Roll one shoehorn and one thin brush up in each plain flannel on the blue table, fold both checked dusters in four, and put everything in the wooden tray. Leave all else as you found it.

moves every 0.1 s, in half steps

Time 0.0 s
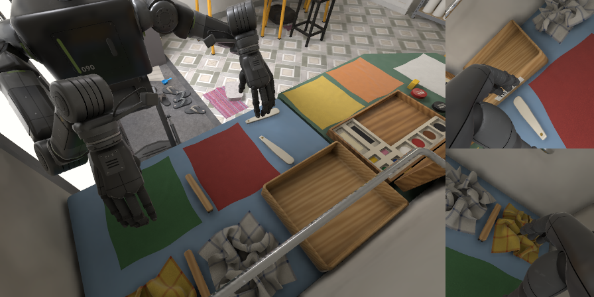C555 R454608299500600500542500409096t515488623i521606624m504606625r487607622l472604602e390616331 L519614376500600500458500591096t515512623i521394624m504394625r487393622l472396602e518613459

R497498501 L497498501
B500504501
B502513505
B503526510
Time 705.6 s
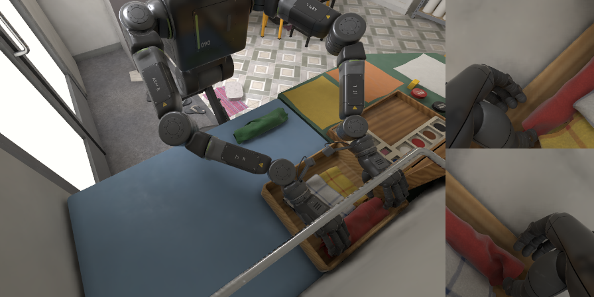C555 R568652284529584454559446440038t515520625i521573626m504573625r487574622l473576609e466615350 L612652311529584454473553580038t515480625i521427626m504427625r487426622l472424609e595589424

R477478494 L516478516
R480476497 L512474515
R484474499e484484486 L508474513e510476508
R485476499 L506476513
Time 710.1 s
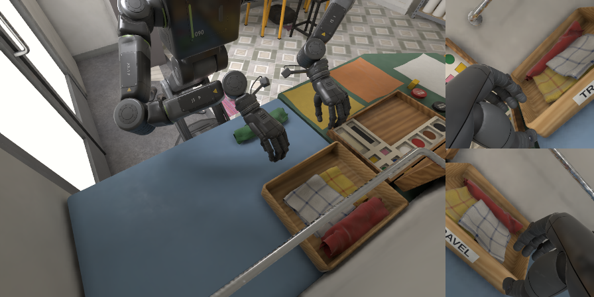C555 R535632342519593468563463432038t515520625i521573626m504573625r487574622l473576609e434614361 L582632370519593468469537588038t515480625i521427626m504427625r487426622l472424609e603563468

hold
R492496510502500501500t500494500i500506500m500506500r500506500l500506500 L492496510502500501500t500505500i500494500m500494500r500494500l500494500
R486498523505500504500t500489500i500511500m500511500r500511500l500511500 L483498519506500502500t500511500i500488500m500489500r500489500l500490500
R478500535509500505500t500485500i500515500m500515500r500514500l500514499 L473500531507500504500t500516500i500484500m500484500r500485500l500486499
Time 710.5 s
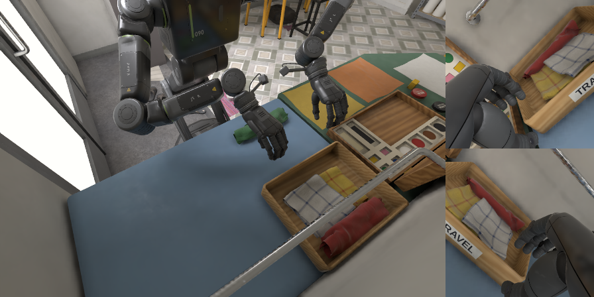C555 R533632345518594470564466431053t515513625i521581626m504581625r487581622l472584609e433614361 L579632372518594470469535588053t515487625i521419626m503419625r487419622l472417610e604562468

R473502542511500506500r500511500 L466502539511500506500t500517500i500484500m501484500r500484500l500486498
R472506545511500506500 L462504542513500506500e501486504
R471508547511500506500 L462506542513500506500l500495498e498484499
R469510547512498508500 L463510540513500506500m500498500
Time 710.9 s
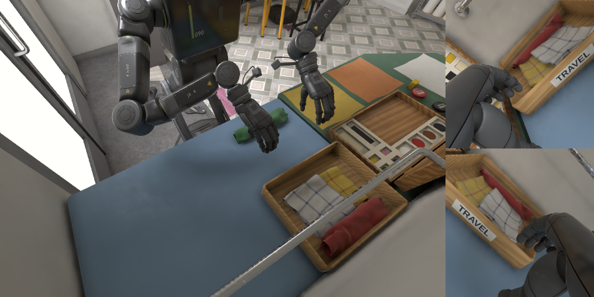C555 R528634354514596478566474429070t515504625i521589626m504589625r487590622l473591608e431616362 L572634381514597478467526591080t515501625i521406626m504406625r487405622l472407608e604560469

R472508545512498508500l500501500 L465508541510498508500
R474512546513500506500 L465512541512500508500
R474512544513500506500e495504502 L467512541513500506500
R474514546512500508500e495504502 L467514541513500506500
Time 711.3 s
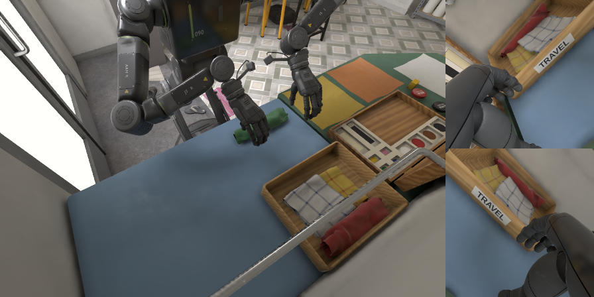C555 R523636363509598485567483428070t515504625i521589626m504589625r487590622l472592608e430617363 L566636389509598485466517592081t515501625i521406626m504406626r487405622l473407608e604560470

R471516547512500508500e494508504 L466516543512500508500
R472520550513500506500 L465520545512500508500
R472524550513500506500 L465524545512500508500e499506496
R477526543513500506500 L469528540513500506500e499508491
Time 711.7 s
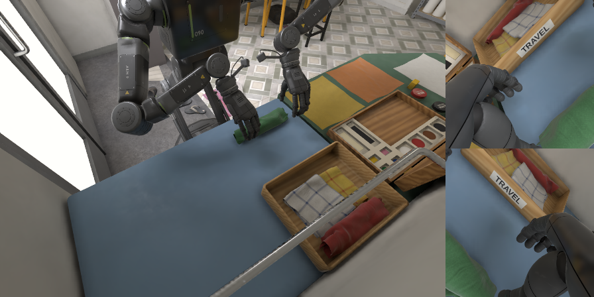C555 R516641374504600495568494427070t515504625i521589626m504589625r487590622l473592608e428620365 L558641399503600494465506593081t515501625i521406626m504406626r487405622l473407608e604561470

R479530535511500506500 L474532533511500506500e501520492
R485536525507500504500 L481536523507500504500e505536498
R491538514505500504500 L491536514506500502500e506540500
R496534507 L496532507
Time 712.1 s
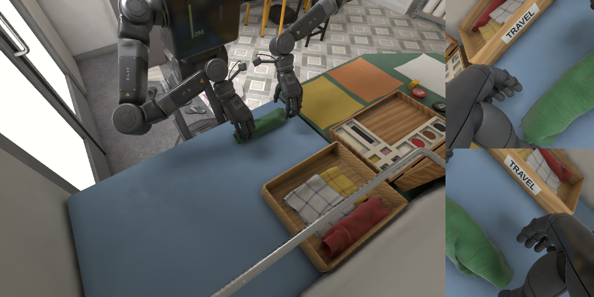C555 R513649378501600500568499426070t515504625i521589626m504589625r487590622l473592608e426623367 L554649403500600500465500594081t515501625i521406626m504406626r487405622l473407608e604567469

R497528503 L497528503502500501500
R497518501 L497518501
hold
hold
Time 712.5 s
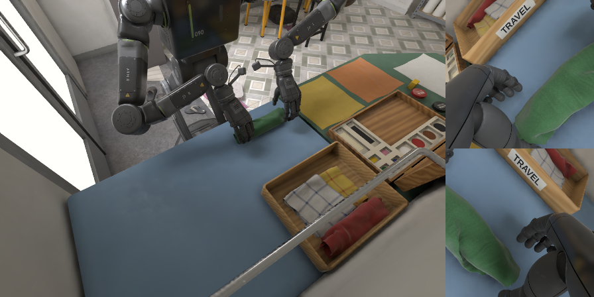C555 R513652379500600500568500426070t515504625i521589626m504589625r487590622l473592608e425625368 L554652404500600500465500594081t515501625i521406626m504406626r487405622l473407608e604570468

hold
R497504501 L501504503
R498510499 L501510504
R496516499 L502516507
R496518499 L502518505
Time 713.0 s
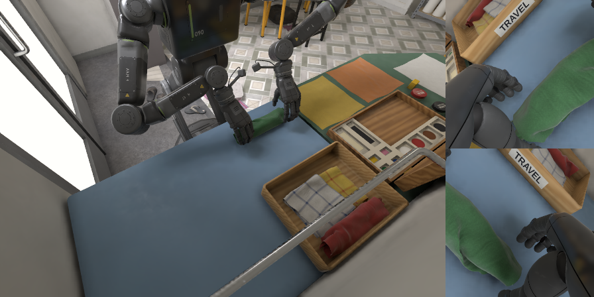C555 R513654379500600500568500426070t515504625i521589626m504589625r487590622l473592608e424625369 L554654404500600500465500594081t515501625i521406626m504406626r487405622l473407608e605572469

R497520501 L501520504
R497522501 L499520502
R497520501 L499520502
R498516499 L499518502
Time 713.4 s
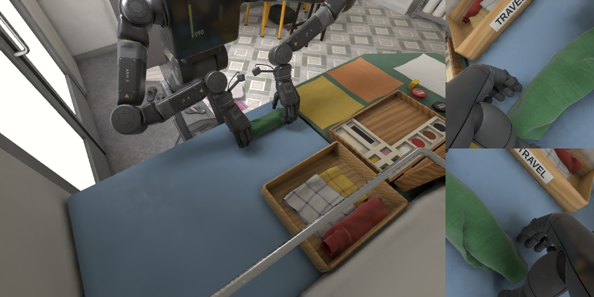C555 R513659378500600500568500426070t515504625i521589626m504589625r487590622l473592608e422627370 L555659405500600500465500594081t515501625i521406626m504406626r487405622l473407608e605575468

R499512502 L500514500e501522504
R499508502 L498508499e502522507
R497504501 L499502502
L499500502
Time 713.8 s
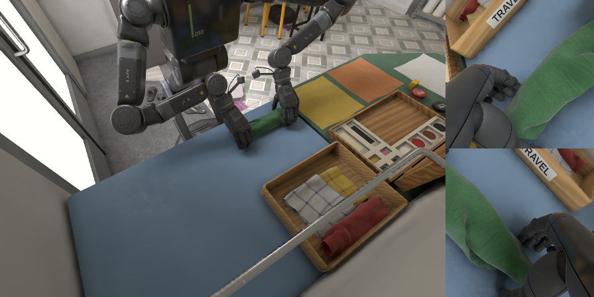C555 R513661378500600500568500426070t515504625i521589626m504589625r487590622l473592608e422628371 L555661405500600500465500594081t515501625i521406626m504406625r487405622l473407608e605579469

hold
hold
R500498500t500504500i500495500m500494500r500495500l500493501 Lt500496500i500504500m500505500r500505500l500506501
Rt500510500i500490500m500489500r500489500l500487501 Lt500491500i500509500m500511500r500510500l500512501
Rt500510500i500489500m500488500r500488500l500487500 Lt500490500i500510500m500512500r500511500l500512501
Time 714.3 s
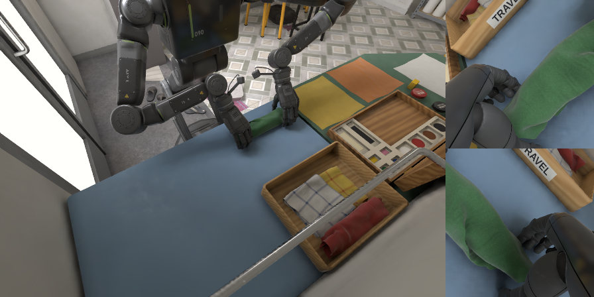C555 R513661378500600500568500426062t515508625i521585626m504584625r487585622l473585610e422628371 L555661405500600500465500594073t515498625i521410626m504409625r487410622l473413610e605579469

Rt500510500i500490500m500493500r500490500l500496500 Lt500490500i500509500m500512500r500511500
Rt500508500i500495500m500495500l500497500 Lt500491500i500510500m500505500r500505500
Rt500502500i500496500m500497500 Lt500491500i500504500m500505500r500505500
Rt500503500 Lt500498500i500504500m500504500r500504500
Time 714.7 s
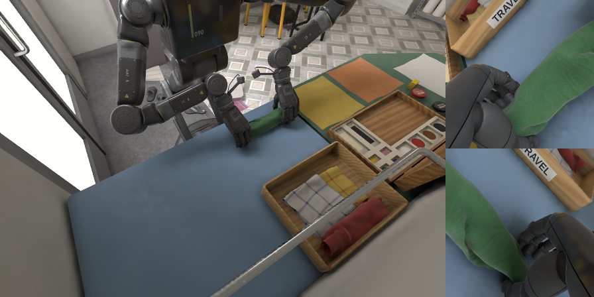C555 R513661378500600500568500426044t515517625i521576626m504576625r487576622l473578609e422628371 L555661405500600500465500594052t515487625i521420626m504419625r487419622l473421609e605579469

Ri500497500r500495500l500495500 Lt500497500i500503500
Rt500508498i500495499m500498499r500493500l500494500 Lm500501500r500505500l500503500
Rt501512498i500493499m500496499r500493500l500494500 Lt500493499i500505499m500501500r500505500l500505500
Rt501509498r500495500l500496500 Lt500488498i499508498m500503499r500505500l500505500
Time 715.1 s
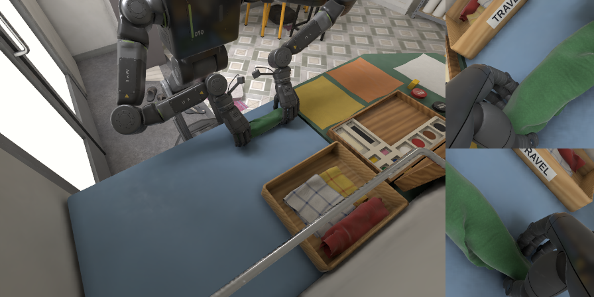C555 R513661378500600500568500426037t515521624i521571625m504574625r487570622l473572609e422628371 L555661405500600500465500594048t515485625i521421626m504423625r487424622l473422609e605579469

Rt500502500i500497500m500498500l500497500 Lt501488498i499508499m500504499r500504500l500504500
Rm500498500r500497500l500497500 Lt500493499r500504500l500504500
Rt499497501m500499501l500497500 Lt500499500m500503500r500504500l500504500
Rr500497500l500497500 Lr500504500l500504500
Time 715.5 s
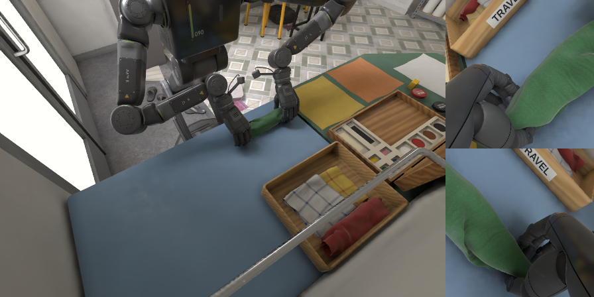C555 R513661378500600500568500426029t515526623i521567625m504571624r487566622l473568609e422628371 L555662405500600500465500594031t516474623i520429625m504426624r487430622l473428609e605579469

Rm500499500 Lt500502501l500503500
Ri500499500r500498500l500498500 Lt500502501r500502500
Lm500501500l500502500
Rt500499500m500499500 Lt500502500r500502500
Rt500503500i500498500m500498500 Lt500498499i500503500m500502500
Rt501508499i500496500m500497500 Lt500493499i500505500m500503500l500501500
